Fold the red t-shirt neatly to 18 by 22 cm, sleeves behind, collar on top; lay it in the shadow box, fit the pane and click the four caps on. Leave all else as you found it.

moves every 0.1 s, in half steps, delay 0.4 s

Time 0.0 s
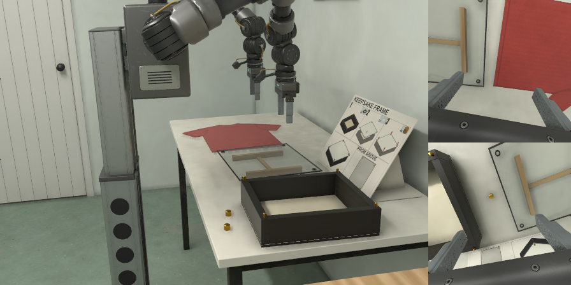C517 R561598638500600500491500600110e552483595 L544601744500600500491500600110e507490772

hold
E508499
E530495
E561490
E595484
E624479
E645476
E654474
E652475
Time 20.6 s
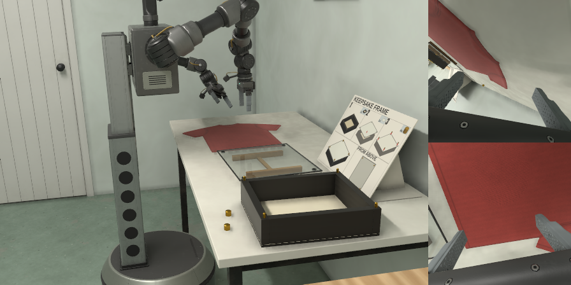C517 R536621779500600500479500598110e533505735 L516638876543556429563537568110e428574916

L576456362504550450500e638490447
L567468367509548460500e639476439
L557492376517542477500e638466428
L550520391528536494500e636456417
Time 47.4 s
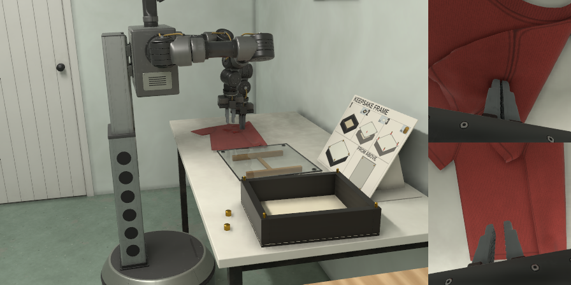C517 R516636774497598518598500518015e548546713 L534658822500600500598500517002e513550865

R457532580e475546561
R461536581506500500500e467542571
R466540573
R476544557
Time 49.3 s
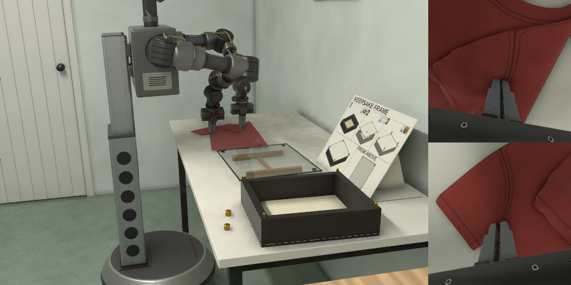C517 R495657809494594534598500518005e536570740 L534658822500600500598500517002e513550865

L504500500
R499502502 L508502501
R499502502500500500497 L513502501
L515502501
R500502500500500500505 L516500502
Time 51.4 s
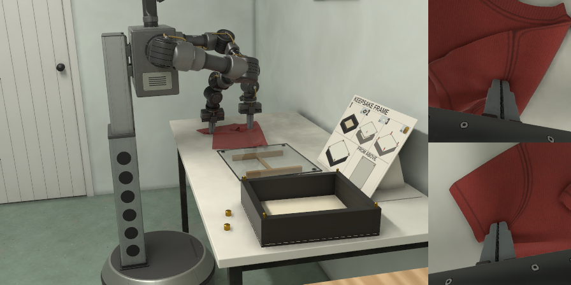C517 R495658810494594534598500518002e536571740 L545658823500600500598500517002e515551861

hold
hold
R499504502
R501506503
hold
hold
L502502501
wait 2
L504502501
R499508502 L507502503
L510500502
R500506500 L512502502
L512502502
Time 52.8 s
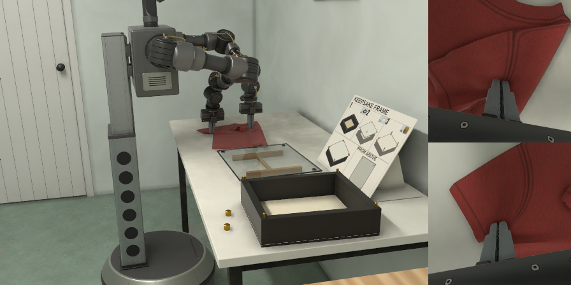C517 R495658810494594534598500518002e535571740 L545658823500600500598500517002e515551861

L511502504
R499508502 L511502504
L512502502
R500506500 L510502502
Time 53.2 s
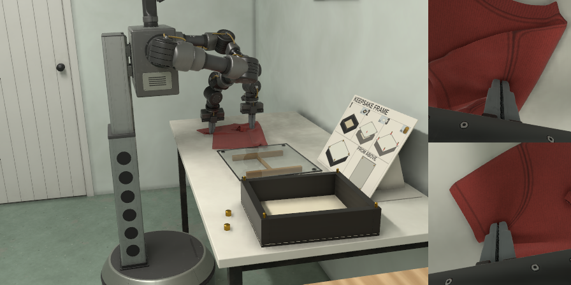C517 R495658810494594534598500518002e535571740 L547658824500600500598500517002e515551860

L512502502
L511502504
R500508500 L511502504
L509502504
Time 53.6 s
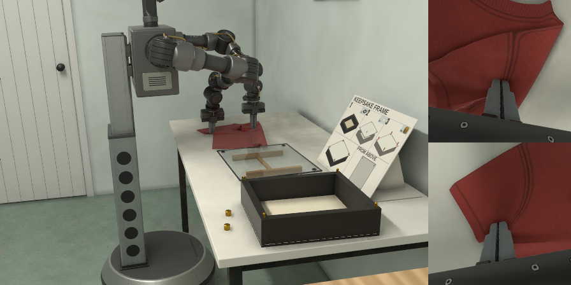C517 R495658810494594534598500518002e535571740 L549658824500600500598500517002e515551859

hold
hold
hold
hold
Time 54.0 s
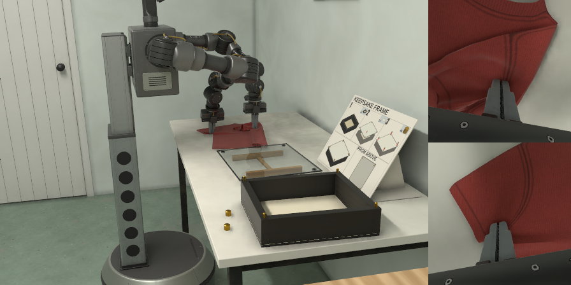C517 R495658810494594535598500518002e535571740 L551658825500600500598500517002e516551859

R501490498497500501506 L502486501500500500505
R502472494497500501509 L501470503500498500507
R502454490 L499454502
R502448484496502499507 L495448502500500500504
R504448474492504499500 L493446502
R506450468487506499504 L492446505500504500503
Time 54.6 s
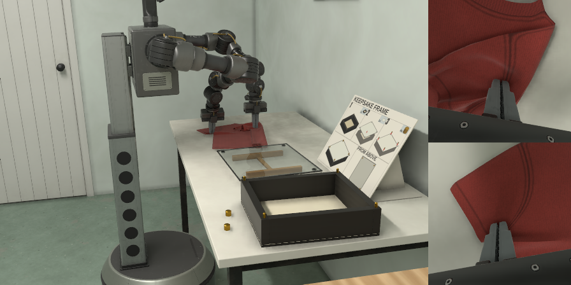C517 R495657809494594534598500518002e536571740 L551656825500600500598500517006e516551859

R510454457483508500500 L485448511499506502500
R513454449484508498503 L478448513499510502504e486452525
R517456438484510498500 L466448517500510500500
R519458426482510497503 L456450520500510500504
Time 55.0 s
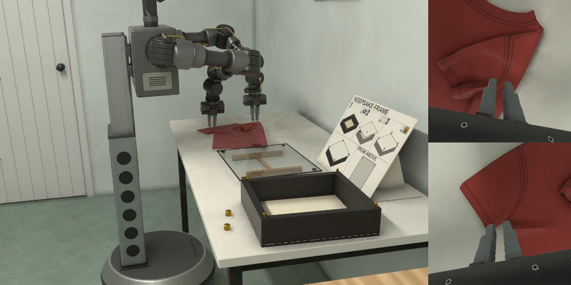C517 R496647806495595531599500516017e538563740 L551647825500600500598500518015e515544861

R520462418481510499500 L447454521500510500500
R524464413481508499503e515438465 L441456525500510500503e479478528
R526472409483508500500e516442457 L436462527499510502500e465466549
R525478405484508498500e516448453 L434468528499510502500e463468548
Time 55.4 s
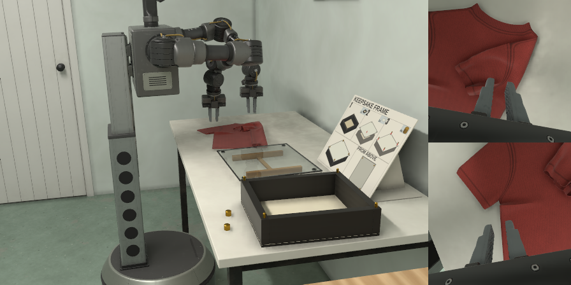C517 R499638795497598521599501510023e540553739 L546637828500600500599500512023e512536867

R523486404485508499500e515450450 L432474528500508500500e461472547
R524488409485506499504e512448451 L434478526500508500504
R522492420487506499500e507466458 L440484522499506502500
R518496434489504500500e510484457 L452490520499506502500
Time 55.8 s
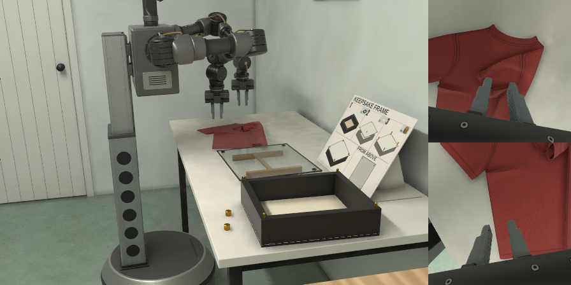C517 R504632776499600509600501503026e544540730 L533628834500600500600500504026e504527878

R513498460e507490471 L472494513
Re502496488
L498500499
hold
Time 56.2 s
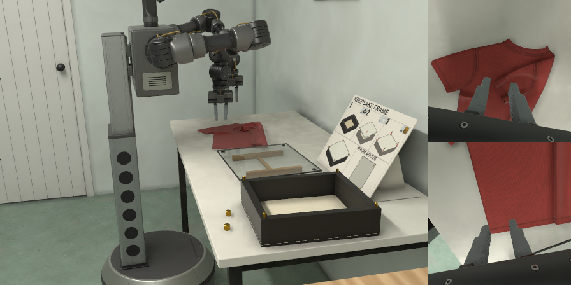C517 R508630762500600501600500499030e545534723 L522624838500600500600500500030e499525884

R500500500
R497504497 L489502496
R491512495500502500500 L471504485
R486520491 L452510475
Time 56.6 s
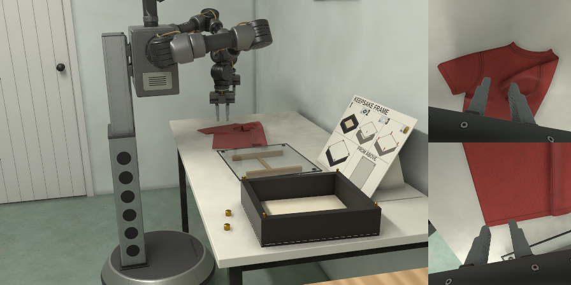C517 R509630758500600500600500499030e546533719 L520624839500600500600500499030e497524886

R483526489 L440516471
R481532488 L431524467500500500497
R479536488 L427530466
R481540488 L425538467500502500500e530530473
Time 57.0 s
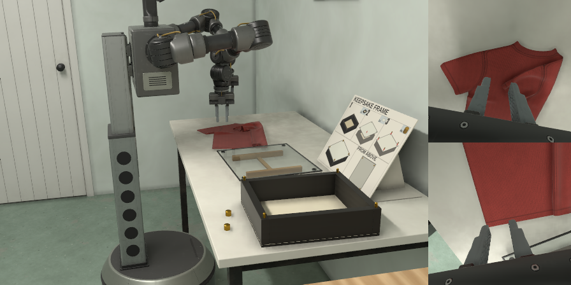C517 R508632758500600500600500498030e546535720 L515625836500600500600500499030e497525886

R485542490500502500500 L428544471
R488544491 L433548475500502500497
R491544495 L438554479
R493544495 L444556485
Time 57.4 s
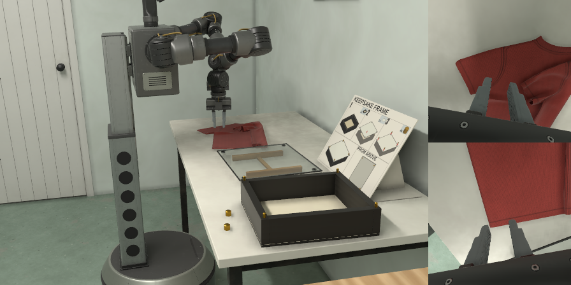C517 R504637756500600500600500498030e546540721 L503630831500600500600500499027e500528884

R496544499 L450558490
R500542500 L460558493
R500540500 L465560495
R500534500 L473558498
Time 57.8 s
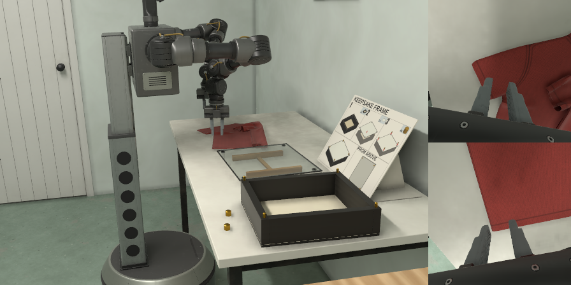C517 R502647754499600499600501497030e546551722 L489641826500600500600500498024e507541876

R500528500 L480554501
R500520500 L488540504
R500510500
hold
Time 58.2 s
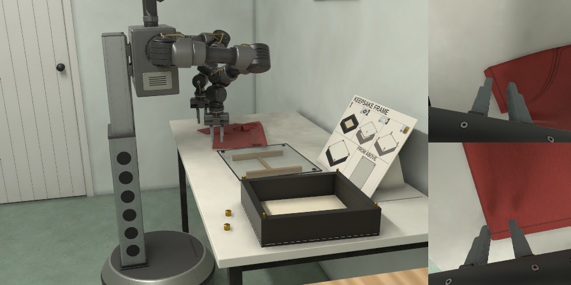C517 R502655754499600500600500498030e545558721 L482652825500600500600500498024e508555874

hold
hold
L500500500
R500502500 L500502500
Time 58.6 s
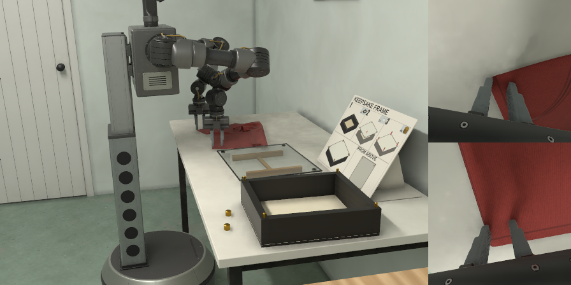C517 R502657754500600499600500498030e545561721 L481657826500600500600500498024e507561875

R500504500 L500504500
L498504499
R498504499 L500504500
R498504499 L500504500
R500506500 L500506500
